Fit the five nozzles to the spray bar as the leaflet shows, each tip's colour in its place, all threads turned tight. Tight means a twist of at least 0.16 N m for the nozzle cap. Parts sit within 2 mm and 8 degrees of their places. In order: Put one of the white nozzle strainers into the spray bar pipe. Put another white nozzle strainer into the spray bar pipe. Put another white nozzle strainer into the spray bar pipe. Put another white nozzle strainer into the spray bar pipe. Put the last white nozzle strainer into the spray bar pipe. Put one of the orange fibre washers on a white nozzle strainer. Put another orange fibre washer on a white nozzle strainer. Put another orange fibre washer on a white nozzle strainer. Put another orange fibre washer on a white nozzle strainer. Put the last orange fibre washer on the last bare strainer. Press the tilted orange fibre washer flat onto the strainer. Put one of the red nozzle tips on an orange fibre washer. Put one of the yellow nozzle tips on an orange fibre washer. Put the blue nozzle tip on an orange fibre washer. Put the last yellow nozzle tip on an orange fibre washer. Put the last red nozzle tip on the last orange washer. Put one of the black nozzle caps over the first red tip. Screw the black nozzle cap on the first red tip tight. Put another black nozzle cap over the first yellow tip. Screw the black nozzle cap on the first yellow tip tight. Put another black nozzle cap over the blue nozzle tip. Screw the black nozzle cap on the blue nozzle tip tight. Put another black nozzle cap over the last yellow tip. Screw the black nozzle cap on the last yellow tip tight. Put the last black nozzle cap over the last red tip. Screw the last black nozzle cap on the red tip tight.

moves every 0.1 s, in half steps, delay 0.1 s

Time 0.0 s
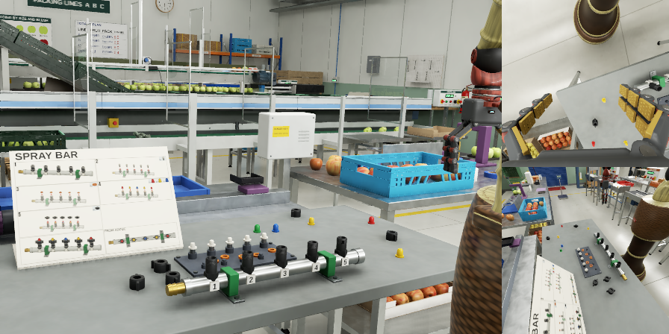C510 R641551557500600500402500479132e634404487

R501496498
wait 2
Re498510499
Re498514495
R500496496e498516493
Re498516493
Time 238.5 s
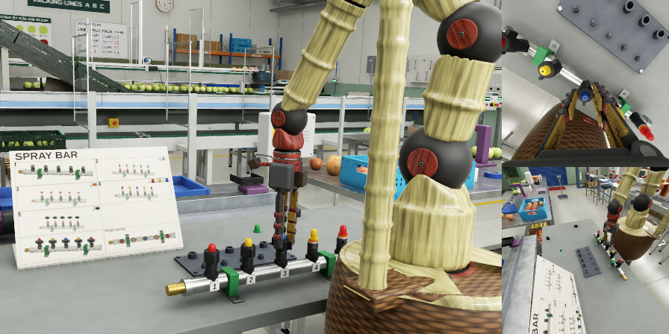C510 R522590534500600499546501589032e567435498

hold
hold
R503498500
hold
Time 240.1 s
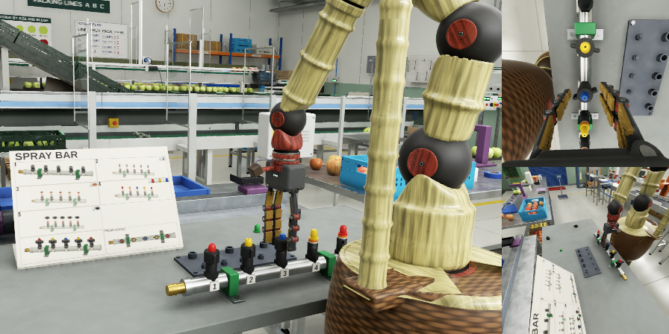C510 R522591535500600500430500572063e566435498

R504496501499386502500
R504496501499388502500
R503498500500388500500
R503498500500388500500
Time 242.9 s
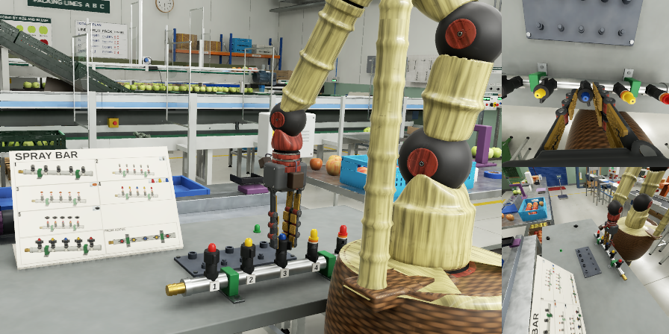C510 R522591535500600500581500558032e566435498

R503498500500590500500
R503498500500610500500
R503498500500610500500
R503498500500610500500
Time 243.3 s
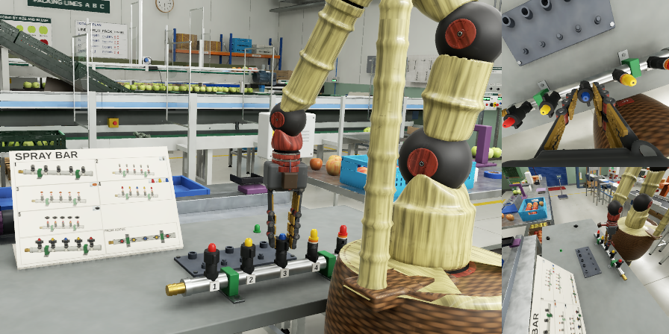C510 R522591535500600500600500500032e566435498

R503498500502610501500
R503498500502610501500
R502498501500610500500
R502498501500610500500
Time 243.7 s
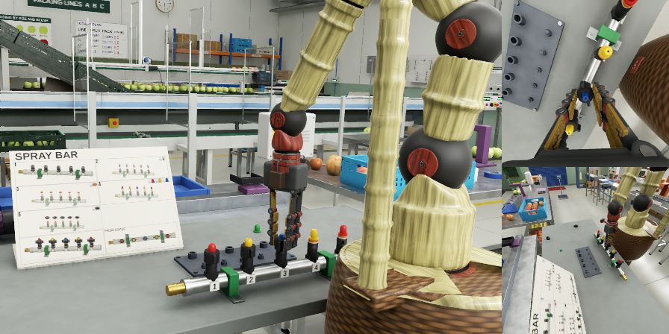C510 R522591535501600500569500428032e566435498

R502498501502610501500
R502498501502610501500
R502498501502610501500
R502498501502610501500
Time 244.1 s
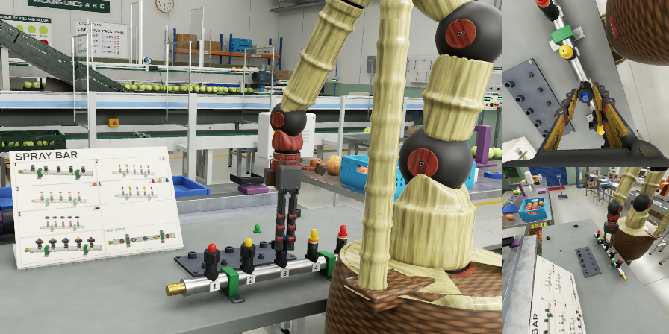C510 R522591534500600500495500400032e566435498

R502498501502610501500
R502498501503610500500
R502498501501610498500
R503498503500610500500
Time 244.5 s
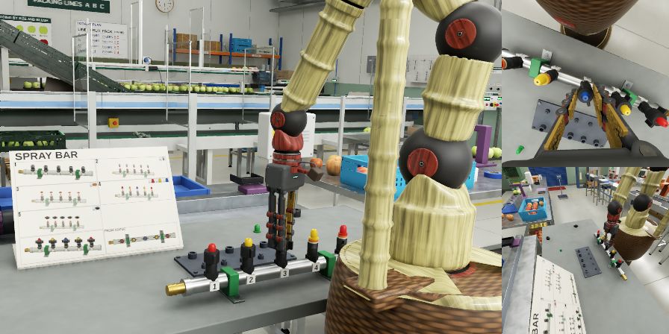C510 R522591534500600500424500435032e566435498

R503498503502610501500
R504498501503610500500
R504498501503610500500
R504498501501610498500
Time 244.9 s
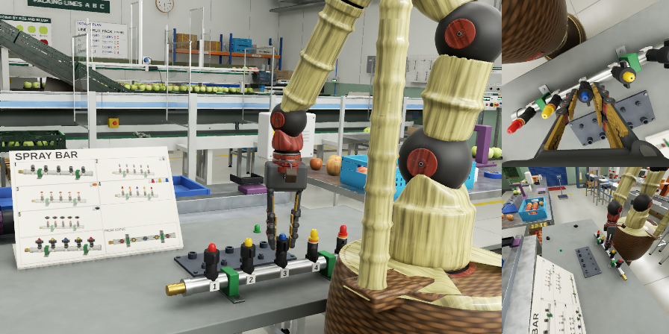C510 R522591534500600499401500510032e566435498

R504498501501610498500
R504498501501610498500
R504498501501610498500
R503498500501610498500
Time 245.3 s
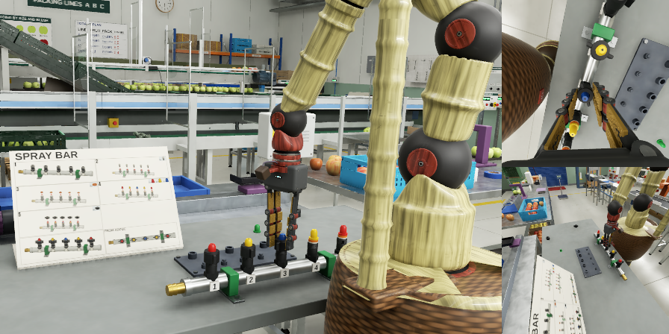C510 R522591534500600499439500579032e566435498

R503498500501610498500
R503498500500610500500
R503498500500606500500
R503498500500582500500
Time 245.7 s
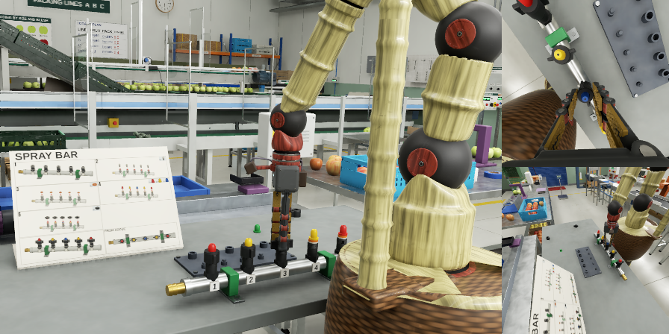C510 R522591534500600500515500599032e566435498

R503498500500552500531
R503498500500524500500
hold
hold
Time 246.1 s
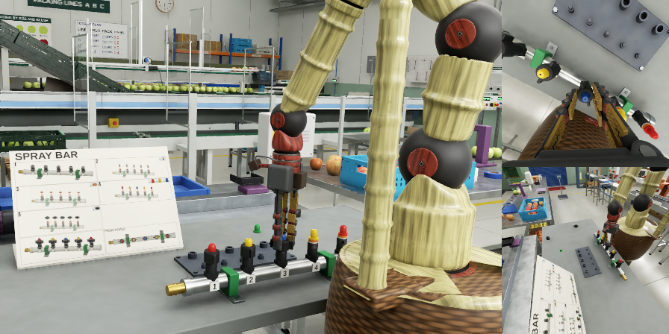C510 R522591535500600500547500588033e566435498

hold
hold
hold
hold
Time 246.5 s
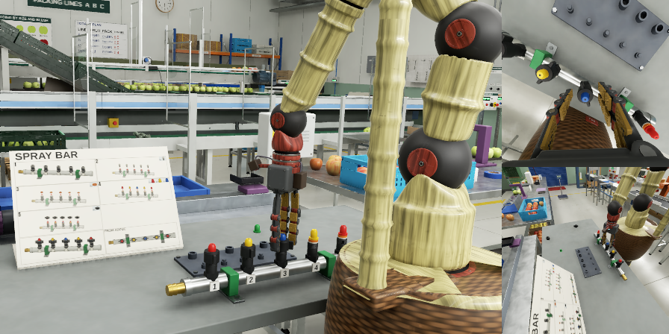C510 R522591535500600500546500589063e566435498

R503496500500494500500
R504496498500456500500
R504498498500414500500
R504498498500394500500
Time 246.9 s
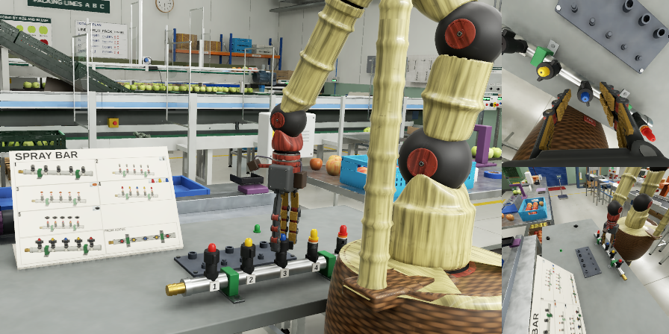C510 R522591534500600500526500597063e566435498

R503496500500390500500
R503496500500390500500
R503498500500390500500
R503498500499392502500
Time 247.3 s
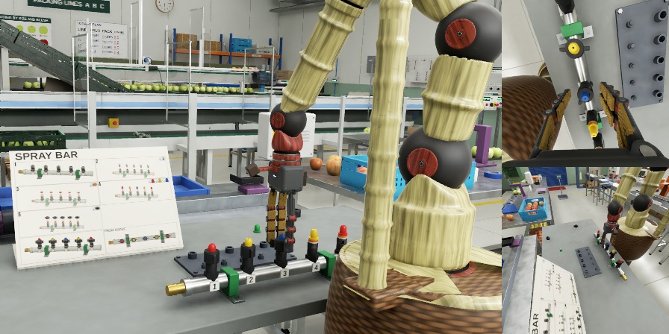C510 R522591534500600500448500585063e566435498

R503496500499392502500
R504496501500390500500
R504498501500390500500
R503498500500390500500
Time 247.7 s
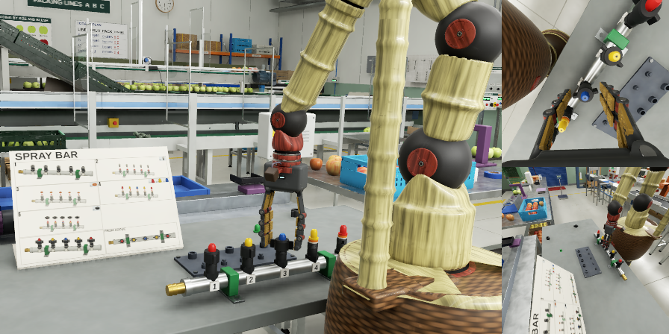C510 R522591535500600500402500521063e566435498

R503498500500390500500
R503496500500390500500
R503496500500392500500
R503496500500392500500
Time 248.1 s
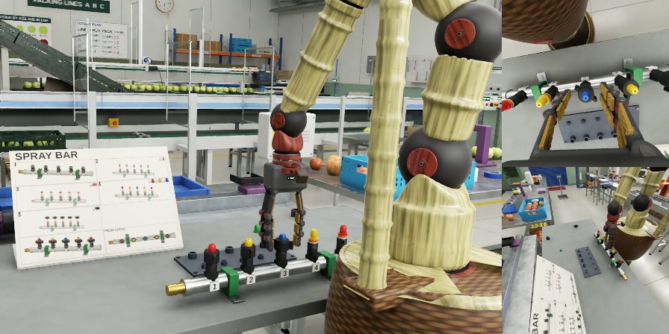C510 R522591535500600500417500444063e566435498

R501498498500390500460
R500498500500390500460
R502498501500398500460
R503496500500436500500
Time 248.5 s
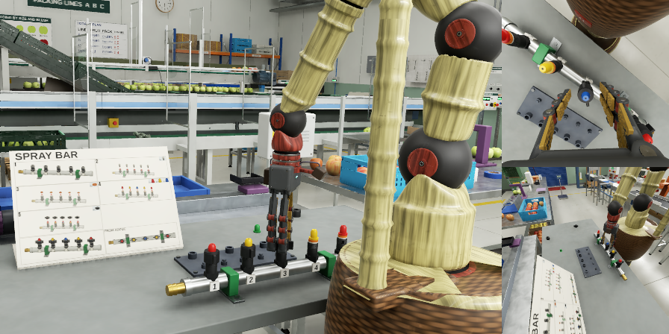C510 R522591535501600500483500401063e566435498

R503496500500476500500
R503496500500496500460
R503498500499500502460
R503498500499500502460
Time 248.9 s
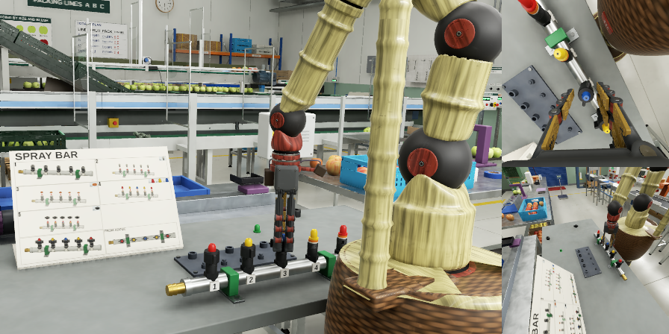C510 R522591535501600500502500400041e566435498

R503498500500500500463
Re507506495
hold
hold
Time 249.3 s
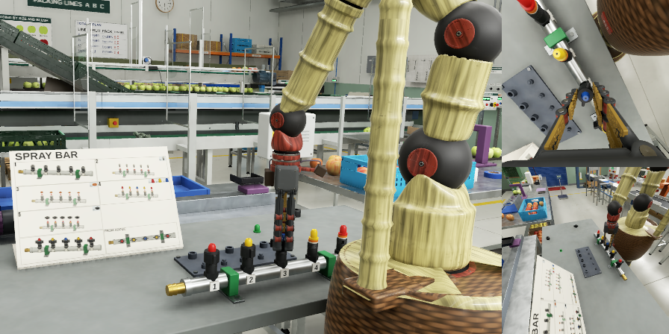C510 R522591534500600499503499400032e566435498

R504498501502544501500
R504498501502588501500
R504498501503606500500
R504498501501608498500
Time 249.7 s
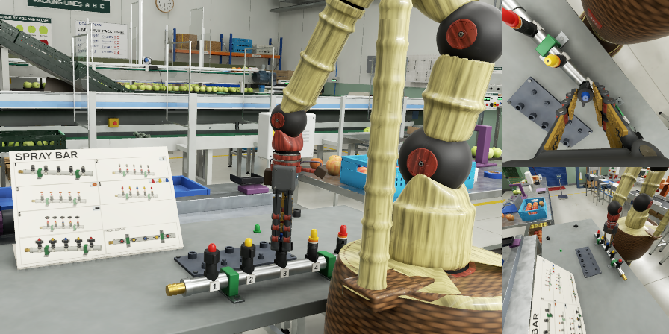C510 R522591534500600499463499407032e566435498

R504498501500608500500
R504498501501608498500
R506498502501608498500
R507498501501608498500
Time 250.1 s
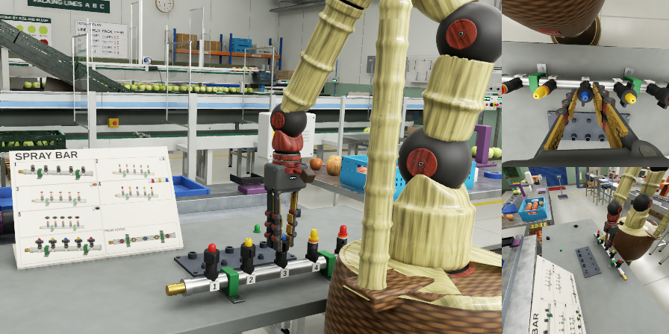C510 R522591534500600499408500460032e566435498

R507498501501608498500
R507498501501606498500
R507498501501606498500
R507498501501608498500
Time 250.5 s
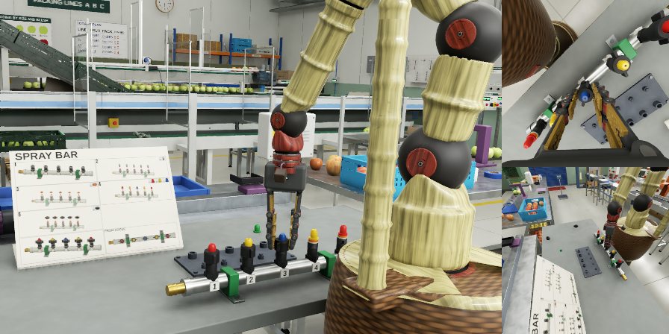C510 R522591534500600499407500536032e567435498

R508498499501608498500
R507498498501608498500
R507498498501608498500
R507498498501608498500
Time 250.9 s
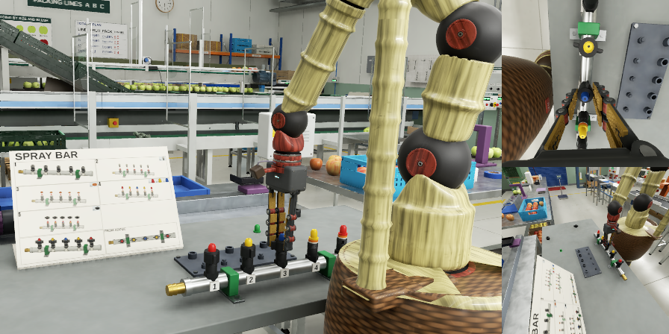C510 R522591534499600500460500591032e567435498

R507498498500608497500
R507498498498602499500
R507498498500580500500
R507498498500552500531
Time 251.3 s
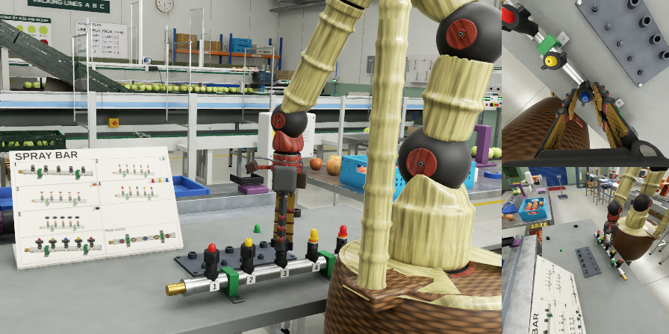C510 R522592534499600500532500595032e567435498

R507498498500526497500
hold
hold
R504496498
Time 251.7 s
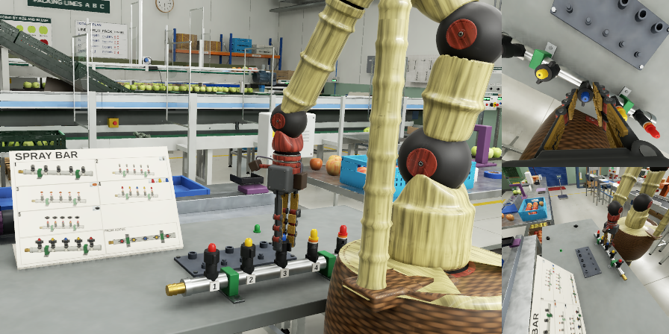C510 R523592534500600500547500588037e567435498

hold
hold
hold
R503498500499494502500
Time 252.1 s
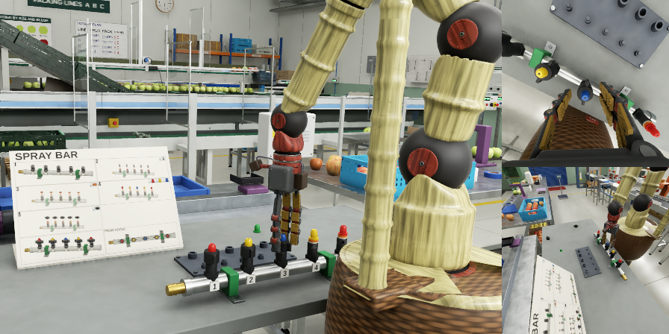C510 R523591534500600500547500588063e566435498

R503498500499454502500
R503498500500412500500
R501496498502392501500
R501496498500388500500
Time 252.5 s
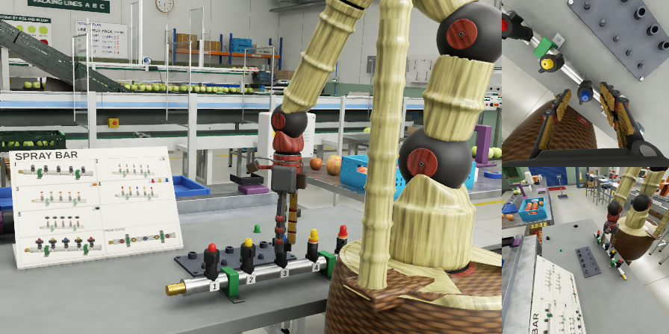C510 R523592534500600500507500600063e566435498

R504496498500386500500
R504498501500386500500
R504498501500388500500
R503496500500388500500
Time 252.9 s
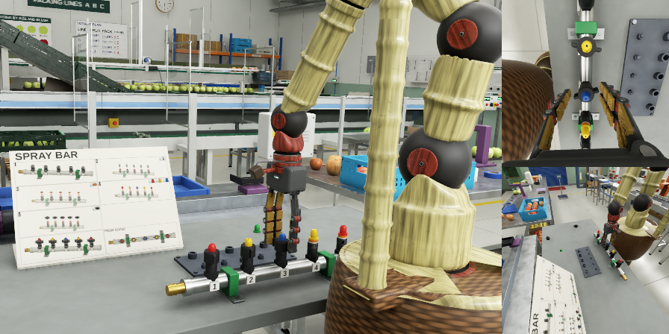C510 R523592534500600500430500572063e566435498

R503496500500388500500
R503498500500388500500
R503498500498388499500
R503496500498388499500
